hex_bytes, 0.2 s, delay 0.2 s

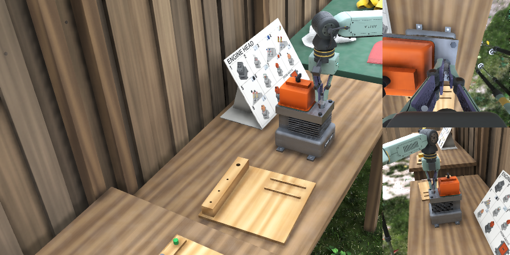R 339 873 1418, 0 100 0, 87 0 -50, 8. Base. Camera 1088, -6 56 83, 99 11 0

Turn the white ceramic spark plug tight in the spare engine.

7FC8008017FB7FED55FEE800800800
